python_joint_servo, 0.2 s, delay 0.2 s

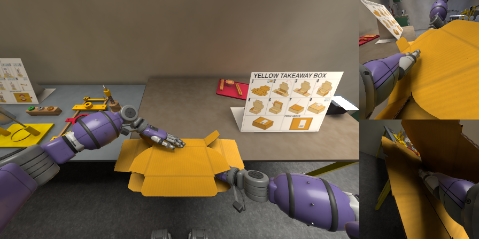R joints 44 63 -77 118 -17 -16 60, 332 -117 739, 19 21 -96, 63 73 29, 30, tips 56 104 75, 27 143 97, 4 154 101, -18 145 97. L joints 70 38 -65 83 105 -71 -45, 396 78 805, -47 -10 -87, -15 99 -4, 30, tips 56 -104 74, 24 -142 98, 4 -154 101, -17 -145 98. Torso joints 440. Base. Head -1 50. Camera 157 -1 1320, 65 -1 -76, -1 -100 0
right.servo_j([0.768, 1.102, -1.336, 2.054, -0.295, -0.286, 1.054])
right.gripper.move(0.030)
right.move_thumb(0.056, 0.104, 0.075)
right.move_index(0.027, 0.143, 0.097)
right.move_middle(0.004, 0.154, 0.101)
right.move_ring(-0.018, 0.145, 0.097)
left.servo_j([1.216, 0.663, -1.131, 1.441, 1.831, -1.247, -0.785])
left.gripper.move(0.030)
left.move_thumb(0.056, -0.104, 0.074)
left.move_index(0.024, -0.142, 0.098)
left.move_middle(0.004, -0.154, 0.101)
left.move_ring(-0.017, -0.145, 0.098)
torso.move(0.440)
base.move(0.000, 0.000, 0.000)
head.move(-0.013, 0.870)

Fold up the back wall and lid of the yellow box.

right.servo_j([0.886, 1.088, -1.462, 2.044, -0.164, -0.351, 0.986])
right.gripper.move(0.015)
right.move_index(0.026, 0.138, 0.102)
right.move_middle(0.006, 0.133, 0.120)
right.move_ring(-0.017, 0.142, 0.101)
left.servo_j([1.241, 0.642, -1.167, 1.422, 1.785, -1.267, -0.731])
left.gripper.move(0.012)
left.move_index(0.019, -0.138, 0.103)
left.move_middle(-0.002, -0.139, 0.115)
left.move_ring(-0.018, -0.144, 0.098)
torso.move(0.439)
